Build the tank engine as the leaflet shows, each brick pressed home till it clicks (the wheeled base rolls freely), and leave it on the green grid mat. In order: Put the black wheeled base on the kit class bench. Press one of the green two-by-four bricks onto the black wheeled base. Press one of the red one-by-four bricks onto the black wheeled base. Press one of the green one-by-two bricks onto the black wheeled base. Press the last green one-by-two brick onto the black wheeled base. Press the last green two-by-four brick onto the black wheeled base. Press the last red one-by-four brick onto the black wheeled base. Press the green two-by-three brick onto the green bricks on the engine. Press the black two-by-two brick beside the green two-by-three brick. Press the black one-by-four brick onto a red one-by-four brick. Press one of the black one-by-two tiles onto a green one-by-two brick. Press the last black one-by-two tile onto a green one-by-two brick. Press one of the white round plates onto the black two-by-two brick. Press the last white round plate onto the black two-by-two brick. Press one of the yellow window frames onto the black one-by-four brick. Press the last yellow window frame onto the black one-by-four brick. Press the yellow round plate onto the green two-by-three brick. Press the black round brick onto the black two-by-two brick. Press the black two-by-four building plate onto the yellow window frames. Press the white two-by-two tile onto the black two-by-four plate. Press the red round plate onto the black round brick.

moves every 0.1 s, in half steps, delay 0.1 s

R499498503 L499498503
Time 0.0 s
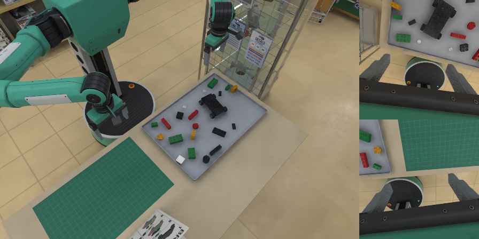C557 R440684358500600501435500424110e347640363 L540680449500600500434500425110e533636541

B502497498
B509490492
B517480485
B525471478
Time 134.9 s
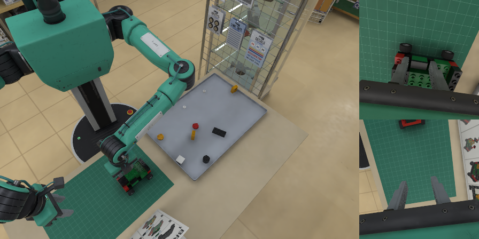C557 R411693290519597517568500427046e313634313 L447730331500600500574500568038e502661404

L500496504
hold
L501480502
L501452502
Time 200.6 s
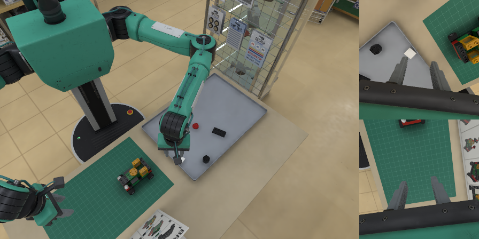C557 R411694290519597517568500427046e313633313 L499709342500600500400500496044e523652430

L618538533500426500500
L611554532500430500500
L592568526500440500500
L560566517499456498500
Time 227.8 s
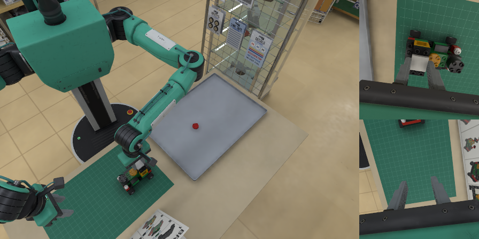C557 R411693290519597517568500427046e313633313 L461719335500600499426500433031e511658413

hold
L501500502500500500513
hold
hold
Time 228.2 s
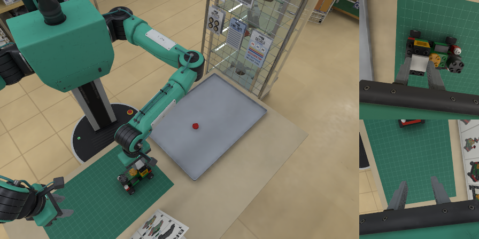C557 R411693290519597517568500427046e313633313 L461719335500600499426500433032e511658413

hold
L500496504
L500490504
L505484507
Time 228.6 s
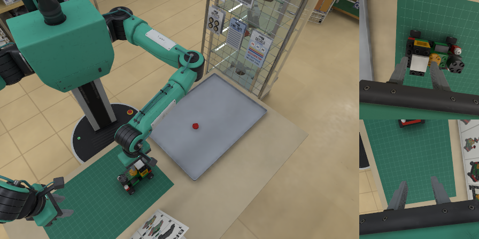C557 R411693290519597517568500427046e313633313 L461719335500600499426500433044e511658413

L524472523500504500500
L546464546500510500500e538482548
L571472573501516502500e555486575
L589488590501520502500e560490593
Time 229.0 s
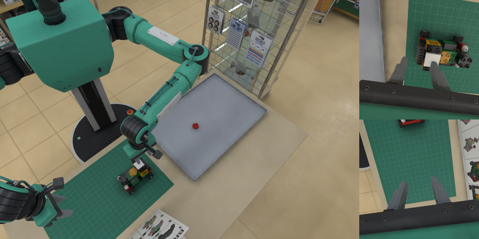C557 R411693290519597517568500427046e313633313 L468713342500600499423500437044e516655419

L595498594500524500500
L595500594502526499503
L595504594502528499500
L595512594502528499500e538508614
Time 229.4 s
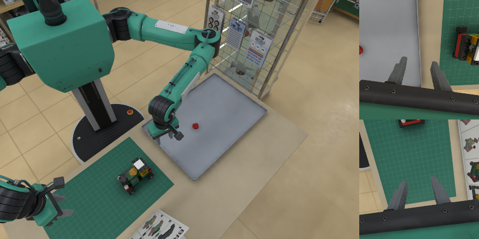C557 R411693290519597517568500427046e313634313 L488712362500600500412500452047e529655442

L595518594500528500500e529508613
L592524593500526500500e520508612
L589536590502524499500e511514605
L583542581502522499500e505512595
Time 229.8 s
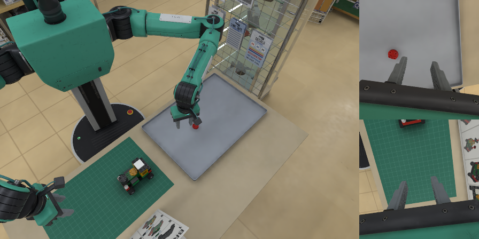C557 R411693290519597517568500427046e313633313 L509717383500600499404499471047e535656469

L563550563500518500500
L540550542499512498500
L519536521501506497500
L505520507
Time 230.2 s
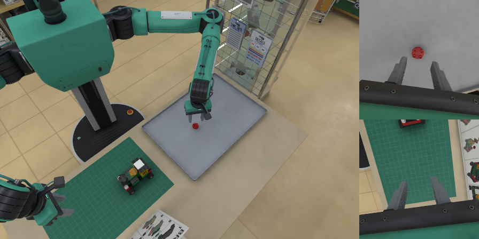C557 R411693290519597517568500426046e313633313 L521728395500600499401500483047e536660485

L499508503
L498500501500500500500
L498498501
hold
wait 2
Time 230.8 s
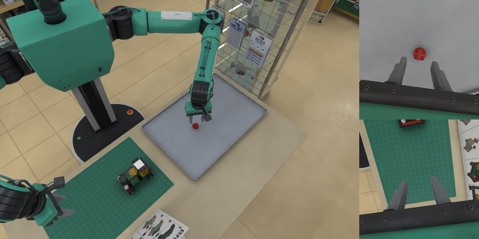C557 R411693290519597517568500427046e313633313 L521730395500600500401500484047e535661486

hold
L496498500
hold
L498498501
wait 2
L499512503
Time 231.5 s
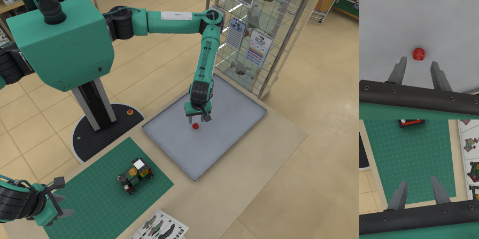C557 R411693290519597517568500427046e313633313 L521730395500600500401500484047e535661485

L499528503
L499544503
L498548501
L498536501
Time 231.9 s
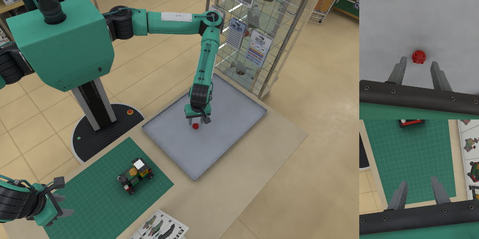C557 R411693290519597517568500427046e313633313 L521736395500600500401500484047e535663485

L500520500500500500460
L498506501500500500460
L498500501500500500460
hold
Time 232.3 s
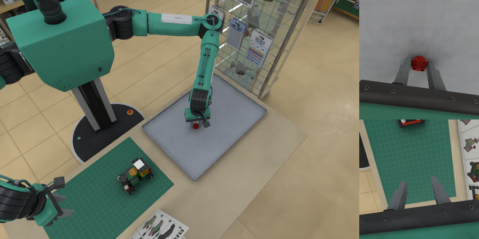C557 R411693290519597517568500427046e313633313 L521742395500600500401500483031e535665484

L498494501
L498474501
L494448496499496498500
L474422478500492500500e503474480
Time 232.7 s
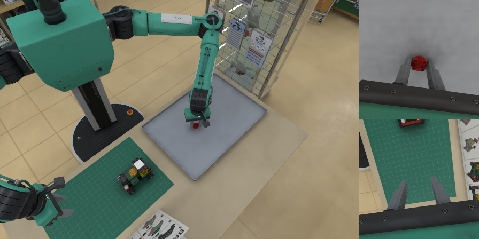C557 R411693290519597517568500427046e313633313 L521740395500600500401500483031e535664484

L451410457500488500500e503468447
L430418435500484500500e500470418
L416434423500482500500
L409448415500480500500
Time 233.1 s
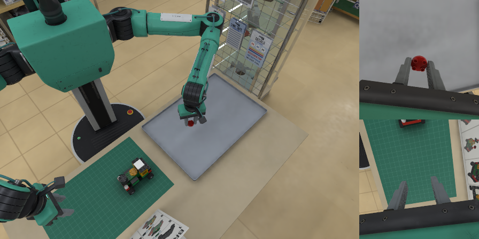C557 R411694290519597517568500426046e313634313 L511723386500600500403500475031e536658475

L406464414500478500500
L406472412500478500500
L405476410498478501500e463490383
L403482411498478501500e454490383
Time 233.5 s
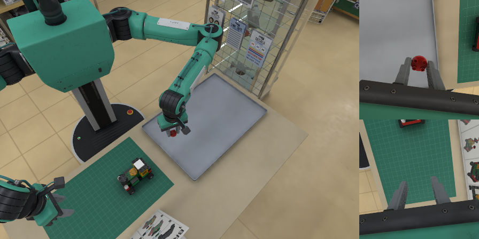C557 R411693290519597517568500427046e313634313 L492714366500600501409501459031e531656449

Re507500497 L402486409498480501500e444492384
L403492411498480501500e434496386
L405496410498480501500
L408498413498482501500
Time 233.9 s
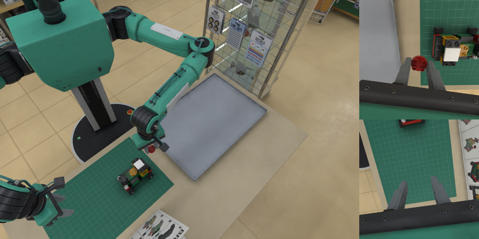C557 R411694290519597517568500427046e313634313 L470711346500600501417500445031e519653424

L413504420498484501500
L427510434498488501500
L444512449498492501500e440504444
L463514465498494501500
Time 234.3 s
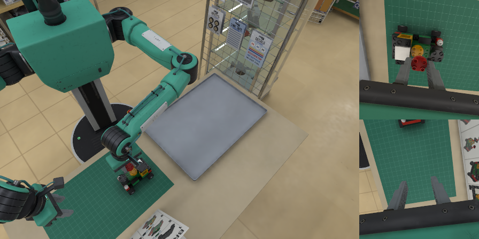C557 R411693290519597517568500427046e313634313 L452712328500600501424501435031e503655405

L479514478
L490516491
L497510499
L501504502
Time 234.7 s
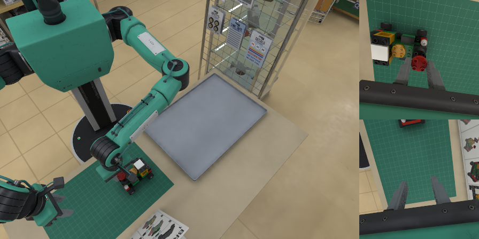C557 R411693290519597517568500427046e313633313 L446715322500600500426500433031e496656399

hold
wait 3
L501498504
L502498506
hold
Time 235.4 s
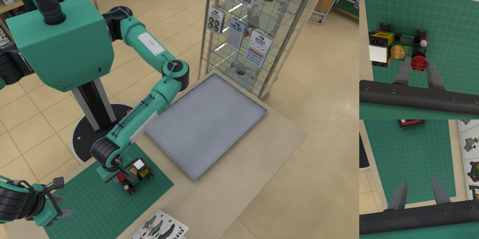C557 R411693290519597517568500427046e313633313 L446716321500600500426500433031e496657399

hold
hold
L503506501
L503512501
